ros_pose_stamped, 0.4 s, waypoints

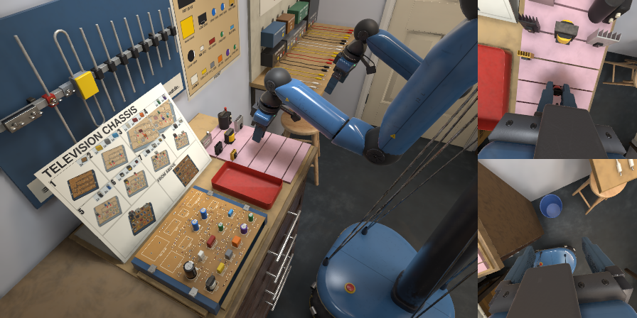R 456 -160 117, 30 0 -96, 0 -100 0, 94. L 528 232 81, 26 5 -96, 21 -98 1, 19. Base. Camera 64 842 707, 49 -53 -69, -76 -64 -4
right_pose: {position: {x: 0.4558, y: -0.1596, z: 0.1168}, orientation: {x: -0.989, y: -0.002, z: -0.149, w: 0.001}}
right_gripper: {position: 0.0940}
left_pose: {position: {x: 0.5280, y: 0.2319, z: 0.0810}, orientation: {x: -0.986, y: -0.104, z: -0.132, w: 0.010}}
left_gripper: {position: 0.0190}
base: {forward: 0.0000, left: 0.0000, turn_left: 0.000}

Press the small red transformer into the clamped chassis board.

right_pose: {position: {x: 0.4559, y: -0.1592, z: 0.1169}, orientation: {x: -0.989, y: -0.002, z: -0.149, w: 0.000}}
left_pose: {position: {x: 0.5209, y: 0.3962, z: 0.0978}, orientation: {x: -0.986, y: -0.104, z: -0.130, w: 0.014}}
left_gripper: {position: 0.0000}
